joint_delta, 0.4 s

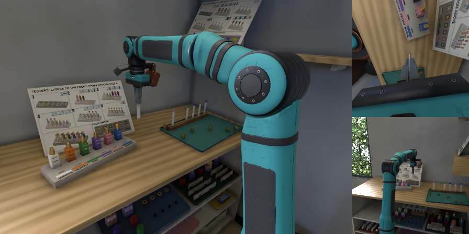R joints -18 8 83 0 89 81, 703 210 230, 0 -1 -100, 89 46 -1, 0. Camera -93 339 488, 86 -34 -38, -35 -94 5

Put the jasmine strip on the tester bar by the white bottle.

R382491541504467600500
